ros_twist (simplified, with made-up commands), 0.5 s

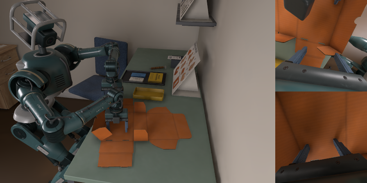R 477 -205 795, 0 0 -100, 98 18 0, 80. L 416 -39 874, -1 0 -100, -98 -18 1, 91. Base. Camera 693 -1021 1506, -12 86 -50, 99 13 0

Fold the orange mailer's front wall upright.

right_twist: {linear: {x: 0.000, y: 0.000, z: 0.000}, angular: {x: 0.00, y: 0.00, z: 0.00}}
right_gripper: {position: 0.080}
left_twist: {linear: {x: 0.062, y: 0.011, z: -0.033}, angular: {x: 0.00, y: 0.00, z: 0.00}}
left_gripper: {position: 0.090}
cmd_vel: {linear: {x: 0.001, y: 0.000}, angular: {z: 0.000}}
